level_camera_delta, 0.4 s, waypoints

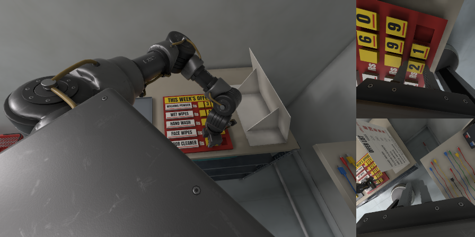R 596 249 152, 3 96 29, 96 6 -28, 20. L 152 681 302, 0 100 1, 9 1 -100, 39. Base. Head 44 58. Camera 719, 0 85 53, 100 0 0

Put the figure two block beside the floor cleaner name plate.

R500500500 L500508499500500500492 B500500500 E499500
